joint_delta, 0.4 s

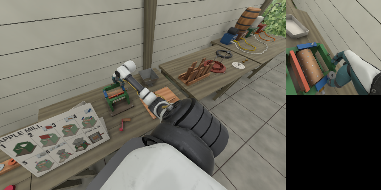R joints 22 27 92 33 -74 -8, 552 -378 925, 4 0 -100, 99 16 4, 55, tips 9 9 124, 23 79 125, 6 78 126, -10 40 66, -22 39 60. Torso joints 399. Base. Head -50 51. Camera 45 -66 1495, 39 -48 -79, -77 -64 1

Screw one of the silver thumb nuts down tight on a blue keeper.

R568503389521526445493t506507500i501500500r500500499l500500500 B500500501 E500500
